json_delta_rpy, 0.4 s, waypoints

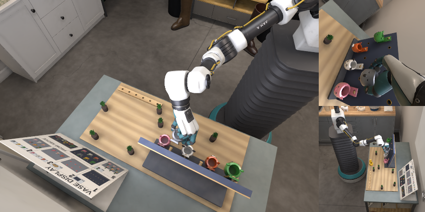R 535 -542 248, 24 -27 -93, 57 82 -9, 47, tips 14 12 124, 24 74 126, 6 74 126, -10 43 56, -22 41 51. Base. Camera 805 -565 914, -49 -11 -86, -20 98 -1

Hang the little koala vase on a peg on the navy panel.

{"arm": {"position": {"x": 6.3, "y": -6.8, "z": 1.1}, "rotation": {"roll": 1.0, "pitch": -1.5, "yaw": 5.2}, "grip": 0.33, "thumb": {"thumb_x": 0.2, "thumb_y": 13.0, "thumb_z": -1.1}, "index": {"index_x": -1.0, "index_y": -6.4, "index_z": -0.9}, "middle": {"middle_x": 0.5, "middle_y": -6.5, "middle_z": -1.3}, "ring": {"ring_x": -0.1, "ring_y": 0.2, "ring_z": -0.2}, "little": {"little_x": 0.7, "little_y": -0.8, "little_z": 0.8}}, "base": {"forward": 0.0, "left": 0.1, "turn_left": 0.0}}
